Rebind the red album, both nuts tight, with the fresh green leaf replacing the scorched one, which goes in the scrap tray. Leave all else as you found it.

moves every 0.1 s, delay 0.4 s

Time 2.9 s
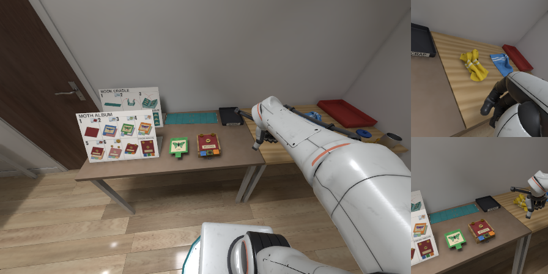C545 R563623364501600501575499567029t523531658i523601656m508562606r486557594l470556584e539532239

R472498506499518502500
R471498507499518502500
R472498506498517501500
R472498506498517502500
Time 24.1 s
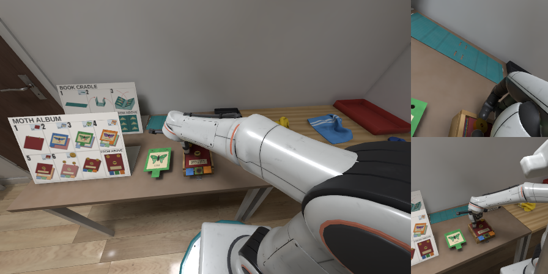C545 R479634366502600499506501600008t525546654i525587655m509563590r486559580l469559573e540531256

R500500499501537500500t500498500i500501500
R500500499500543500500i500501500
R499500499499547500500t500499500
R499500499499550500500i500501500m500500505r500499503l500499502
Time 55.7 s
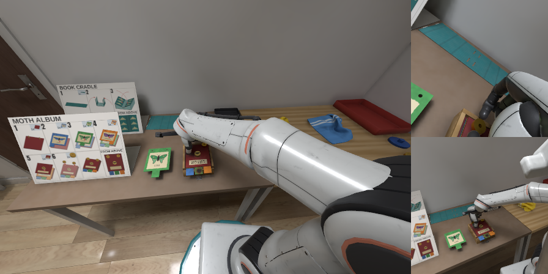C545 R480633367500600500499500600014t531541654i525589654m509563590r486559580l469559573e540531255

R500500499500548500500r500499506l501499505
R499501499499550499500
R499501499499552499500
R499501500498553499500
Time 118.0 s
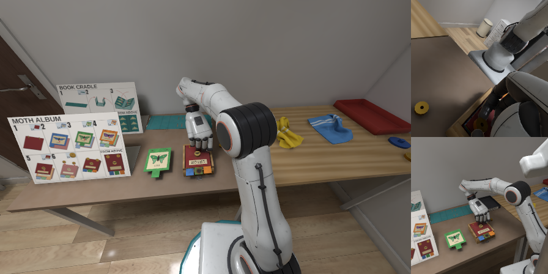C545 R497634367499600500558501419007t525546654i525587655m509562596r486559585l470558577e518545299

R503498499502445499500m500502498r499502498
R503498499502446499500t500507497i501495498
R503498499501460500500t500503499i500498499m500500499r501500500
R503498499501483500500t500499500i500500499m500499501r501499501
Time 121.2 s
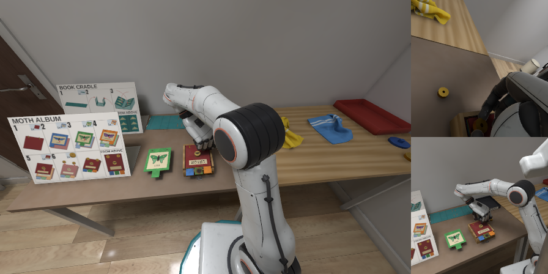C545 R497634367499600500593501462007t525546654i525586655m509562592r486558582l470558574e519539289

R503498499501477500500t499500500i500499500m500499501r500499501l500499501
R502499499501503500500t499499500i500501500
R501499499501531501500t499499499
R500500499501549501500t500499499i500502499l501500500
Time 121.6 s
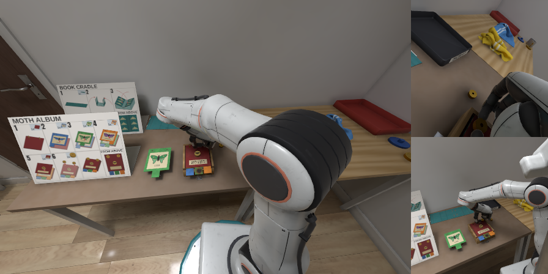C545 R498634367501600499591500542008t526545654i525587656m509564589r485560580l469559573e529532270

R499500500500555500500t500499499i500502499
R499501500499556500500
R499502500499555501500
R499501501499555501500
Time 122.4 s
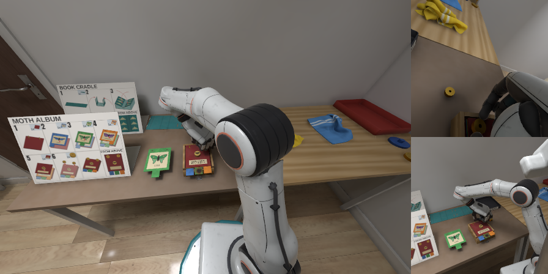C545 R497633367501600501583500444013t525541654i525589655m509562591r486559581l469558573e517543296

R501498500500526502500t501510496i501494496m500500496r500501496l501501497
R501499500500501502500i501492496r500500496
R501499498500475501500t502510496i501492497m500500495r500500496l501501496
R501499497500459501500m500500496r500501496l501501497
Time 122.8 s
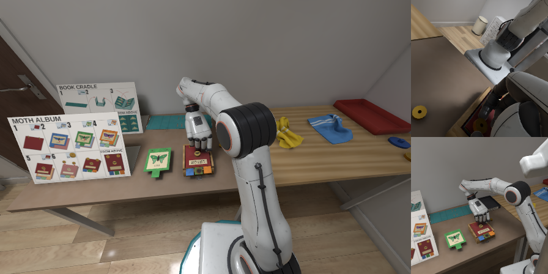C545 R497633367502600500517500402010t524544655i525589656m509561604r486557592l470555583e522547305

R502498497500453500500m500500496r500501496l501501497
R502498498500460499500t501506498i501496498m500500498r500500499l500500499
R502499498501478499500t500501499i500499499m500500502r500499502l500499502
R501499499501492499500t499500500i500501500m500500503
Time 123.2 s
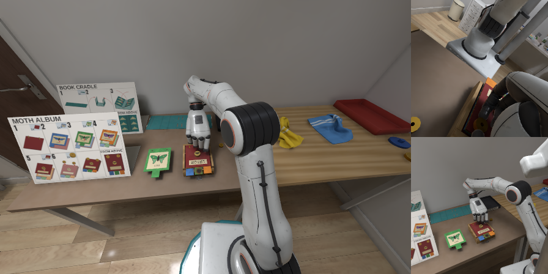C545 R497633367500600500528500404007t524546654i525587655m509561597r486557587l470557578e520547303

R501499499t500499500i500502500
Ri500502500
Rt500499499
hold
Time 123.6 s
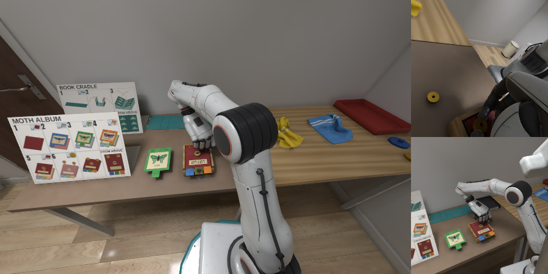C545 R497633367499600500569500427009t524544654i525587655m509561596r486557586l470557578e517544299

R501499499500508500500
R500499500500526500500
R500499501500541501500t500501500i500497501m499501508r500500507l500499506
R500499501500547501500t501503500i500499500m499501507r500500506
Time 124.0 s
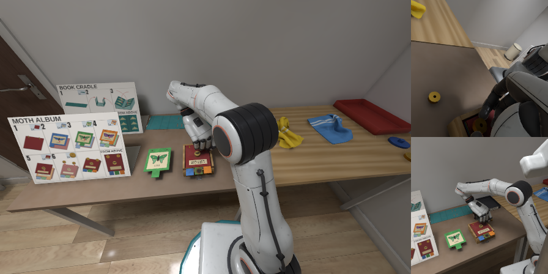C545 R497633367500600500569500428011t524543654i525590655m509561597r486557587l470556579e517544299

R501499500500540501500t500506499i500497499m500501502r500501502l500500501
R501498500500523502500t501510497i501494497m500500495r500500496l501501496
R501498499500500502500t501510497i501492497r500500496
R501499497501474501500t502510497m500500496r500500496l501501496
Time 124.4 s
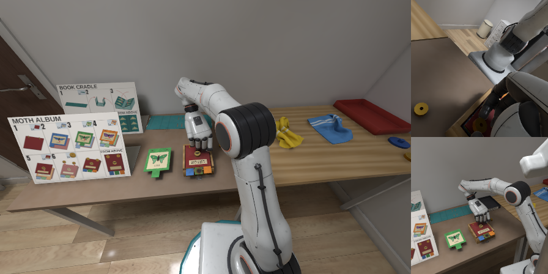C545 R496633367501600500524500403010t524543654i525589656m509561603r486557592l470555583e520547305

R501499497501455500500i501492497m500500496r500501496l501501497
R501499497500448500500m500500496r500501496l501501497
R502499497500447499500t501510496m500500496r499501496l500501497
R503498497500447498500m500500496r499501496l500501497
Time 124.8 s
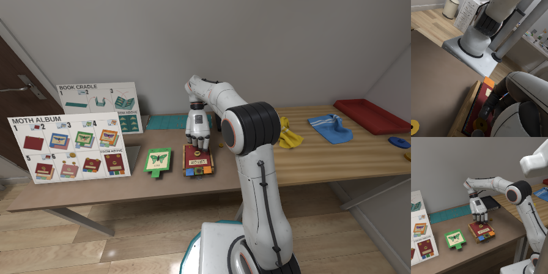C545 R496633367500600500521500402007t524546654i525587655m509562598r486557588l470556579e521547304

R503498497501446498500m500501496r499501496l500501497
R503498498501446499500
R503498499501447499500m500502498r500502498l500501498
R503498499501448499500
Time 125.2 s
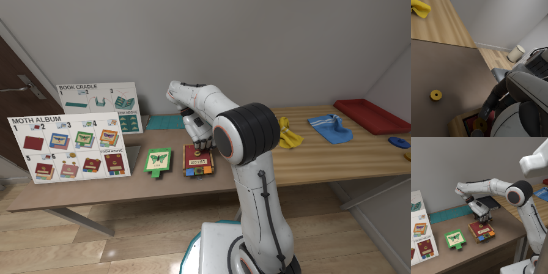C545 R497633367499600500584500447007t525546654i525587655m509562593r486558583l470558575e517542294

R503498499501454499500
R503497499501471500500
R502495499501487501500
R502493499501494501500
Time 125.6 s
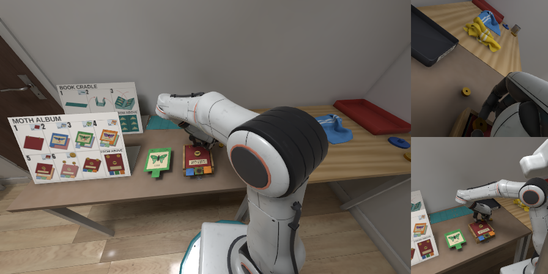C545 R498633367500600499597500525008t525546654i525587655m509564590r486560580l469559572e525534276

R502493499501497500500
hold
hold
R504493499501498500500
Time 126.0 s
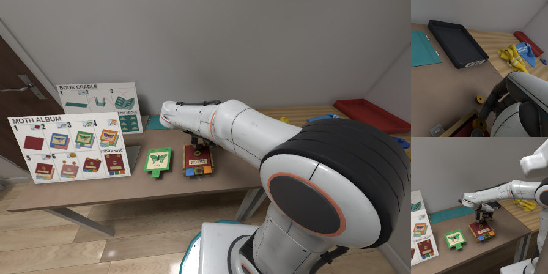C545 R498632367500600499585500552008t525546654i525587656m509564590r486560580l469559572e531532268

R510488498501495500500
R521490495500491501500
R531496493500486500500
R535498492500484500500
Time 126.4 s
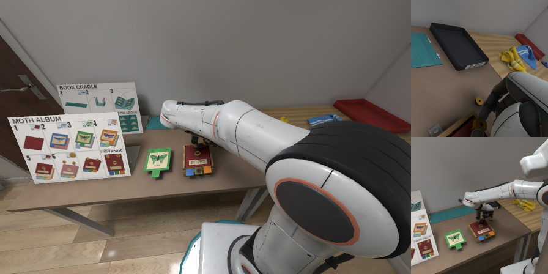C545 R499630367501600500584499554008t525547654i525587656m509564590r486560580l469559572e532531266

R535499491500484500500
R534499492501484500500
R534501492501484499500
R530508493501486499500
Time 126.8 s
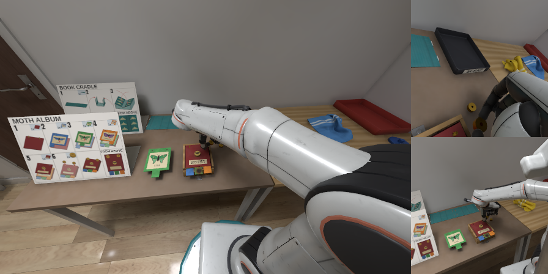C545 R510628364500600500572500569008t525547654i525587656m509564590r486560580l469559572e541531254

R525517494501489499500
R515529496501494500500
R507537498500498500500
R502533500
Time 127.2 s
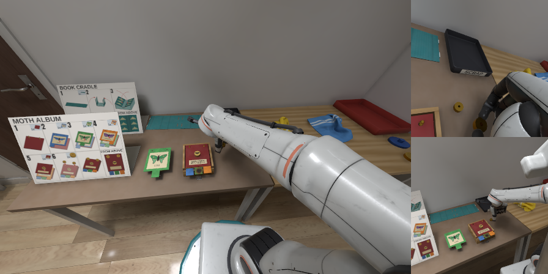C545 R524630361500600500554500584008t525547654i525587656m509564590r486560580l469559572e546533239

R501524500
R500516499
R500512499t500507497i501494497
R500505500501500500500t500502499i500498499
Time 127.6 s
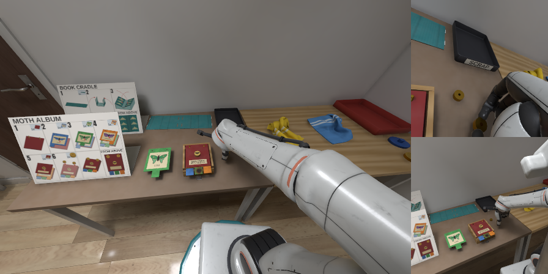C545 R528643360500600499549501587008t525547654i525587656m509564590r486560580l469559572e544532241

Rt500499500i500501500
Rt500499500i500501500
Rt500498500i500501500
Rt500498500i500502500
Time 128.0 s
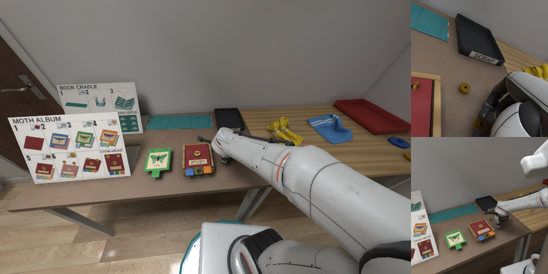C545 R528649360500600500549500587008t524546654i525588656m509564590r486560580l469559572e543532244

Rt500495501i499504500m500499502r500499502l500499502
Rt500495500i499504500m500499508r500496504
Rm500497510r500498508l501497507
Rm500499510r500499506l501499504
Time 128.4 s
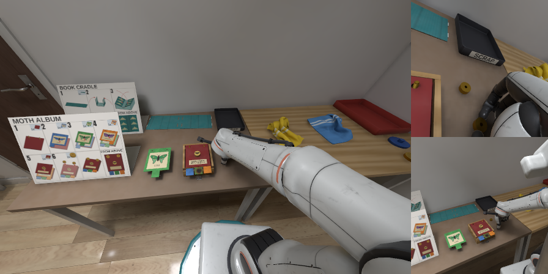C545 R528648360500600500549500587012t524544654i525590656m509564590r486560580l469559572e543532244

Rm500500507r500500504l501498507
Rm500501505r500500503l501499506
Rr500500503
Rr500500503
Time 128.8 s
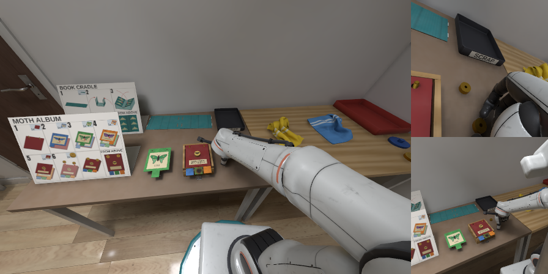C545 R528648360500600500549500587017t524539654i524594656m509561600r486557587l469557578e543532244

Rm500500501r500500503l500500501
R501498500r500500503
R501487500
R500474500
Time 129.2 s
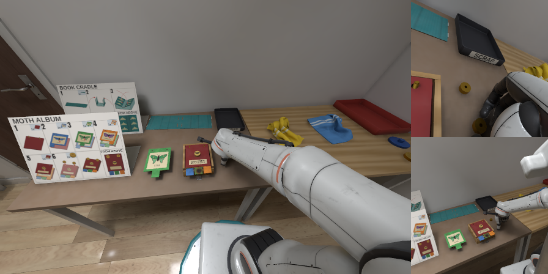C545 R528648360500600500549500587018t524539654i524594656m509562605r486557591l470556584e543532244

R498460499
R496454498500501500500t500498500i500502500
R490462497500506500500
R484478496499512500500
R479490496498516500500
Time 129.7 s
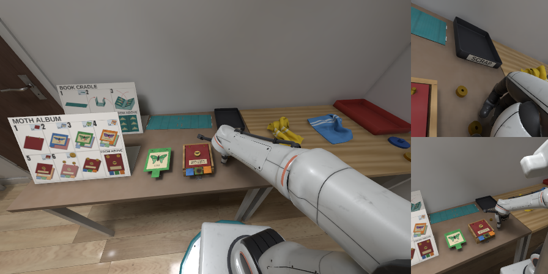C545 R528641360500600501549499587018t524539654i524594656m509562605r486557594l469556584e545533238

R477495496499517500500
R475498495499518500500
R474500495499518501500
R474501495499518501500
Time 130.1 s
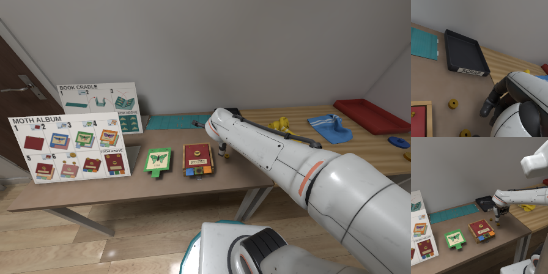C544 R523627359500600501560499580020t524537654i524596656m509562605r486557594l469556584e547533240

R475500495499518500500
R475500495498518501500
R475500495498518501500
R475500495499518501500
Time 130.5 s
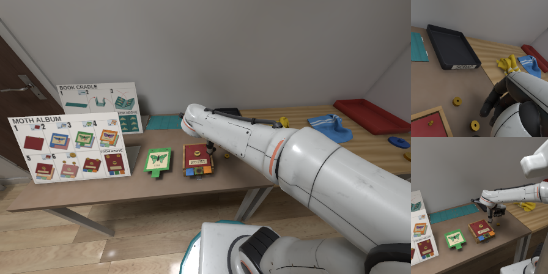C545 R512626357500600501579499561021t524537654i524596656m509562605r486557594l469556584e543531251

R475500495499518500500
R477499495499517501500
R479500495499515501500
R486500496499510501500
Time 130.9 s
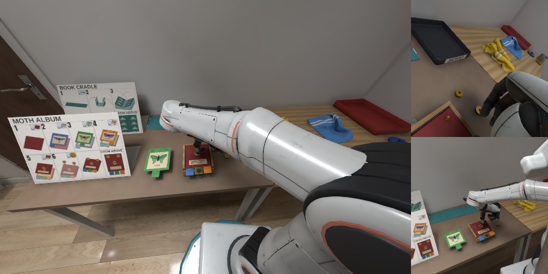C545 R501626354500600501593499537021t524537654i524596656m509562605r486557594l469556584e534531263

R491500498499506501500
hold
hold
R501500499500500500500
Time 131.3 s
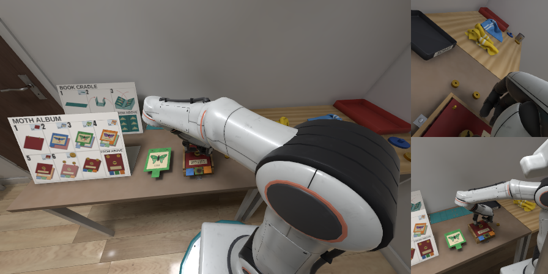C545 R492625352501600501599499514021t524537654i524596656m509562605r486557594l469556584e527533270

hold
R500500500
R500506501
R501513500
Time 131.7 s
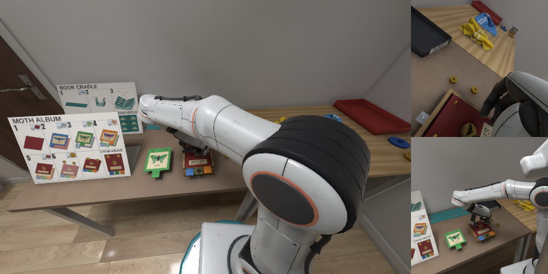C545 R490625352500600500600500510021t524537654i524596656m509562605r486557594l469556584e526533271

R501515500
R501513500
R501511500
R501508500
